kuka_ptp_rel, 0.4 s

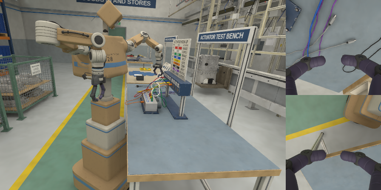R joints 113 61 -110 127 -84 9 48, 299 -361 241, -1 0 -100, -29 96 0, 22, tips 0 -20 130, 0 19 131. L joints 19 114 -53 100 -57 7 78, 162 677 206, -3 18 -98, -98 21 7, 24, tips 0 21 130, 0 -20 130. Torso joints 597. Base. Camera 900 -931 550, -47 82 -32, 86 51 5

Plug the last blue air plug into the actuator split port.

R: PTP_REL {A1 0.00, A2 0.06, A3 -0.01, A4 0.01, A5 0.00, A6 -0.01, A7 -0.05}
R: GRIP(22.2)
L: PTP_REL {A1 -0.98, A2 -10.12, A3 -8.88, A4 -15.03, A5 10.96, A6 -5.87, A7 4.20}
L: GRIP(24.7)
